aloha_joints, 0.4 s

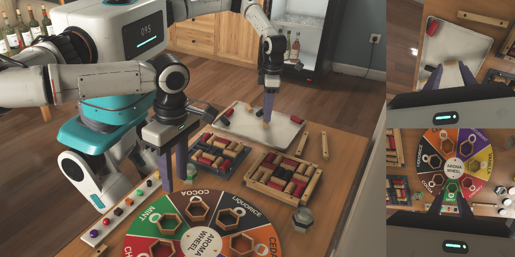R joints 119 64 -116 116 -78 86 -122, 400 -300 167, 0 0 -100, -17 -99 0, 40. L joints 97 51 -111 101 -88 74 68, 463 264 54, 0 0 -100, 32 -95 0, 52. Torso joints 293. Base. Camera 688 -773 668, -38 75 -55, 89 45 -1
[1.697, 0.886, -1.945, 1.764, -1.544, 1.285, 1.184, 0.41, 2.085, 1.112, -2.022, 2.021, -1.367, 1.495, -2.122, 0.31, 0.293, 0.000, 0.000, 0.000]

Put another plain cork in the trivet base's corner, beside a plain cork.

[1.672, 0.879, -1.952, 1.755, -1.563, 1.262, 1.186, 0.41, 2.085, 1.112, -2.022, 2.020, -1.367, 1.495, -2.122, 0.31, 0.293, 0.000, 0.000, 0.000]
